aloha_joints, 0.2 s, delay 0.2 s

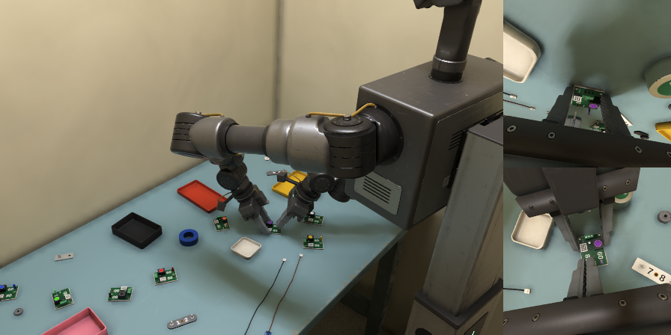R joints 11 -5 -58 101 5 -82 9, 391 129 39, 36 35 -86, 71 -71 0, 2. L joints 79 25 -123 87 -43 21 18, 431 153 16, -36 -35 -87, 71 -71 0, 44. Torso joints 815. Base. Camera -436 889 954, 66 -52 -54, -61 -79 1
[1.386, 0.437, -2.155, 1.518, -0.748, 0.368, 0.318, 0.40, 0.194, -0.094, -1.004, 1.758, 0.087, -1.430, 0.160, 0.02, 0.815, 0.000, 0.000, 0.000]

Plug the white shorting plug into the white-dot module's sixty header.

[1.382, 0.434, -2.156, 1.514, -0.746, 0.362, 0.319, 0.31, 0.195, -0.097, -0.998, 1.768, 0.085, -1.445, 0.157, 0.00, 0.814, 0.000, 0.000, 0.000]
